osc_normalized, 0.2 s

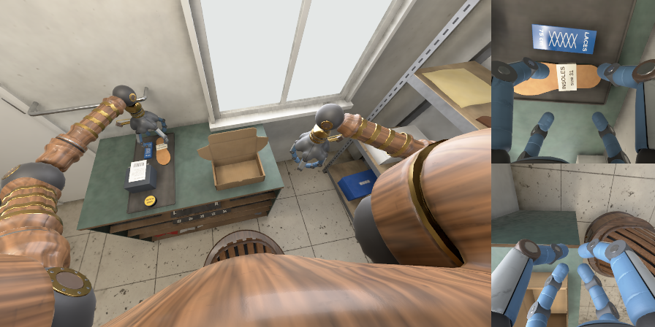R 423 -357 170, 0 0 -100, -72 70 0, 28, tips 0 -24 179, 24 0 179, 0 24 179, -24 0 179. L 794 341 89, 3 0 -100, 64 77 1, 103, tips 0 61 179, 61 0 179, 0 -61 178, -61 0 179. Base. Camera 101 -15 840, 48 -11 -87, -22 -98 0

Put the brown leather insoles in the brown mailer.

[0.000, 0.000, 0.000, 0.000, 0.000, 0.000, 0.72, 0.000, 0.000, 0.000, 0.000, 0.000, 0.000, 0.000, 0.000, 0.000, 0.000, 0.000, 0.000, 0.025, 0.002, -0.209, -0.006, -0.005, -0.032, -0.05, 0.000, 0.000, 0.000, 0.012, 0.000, 0.003, 0.000, -0.009, 0.003, -0.012, 0.000, 0.003, 0.000, 0.000, 0.000]
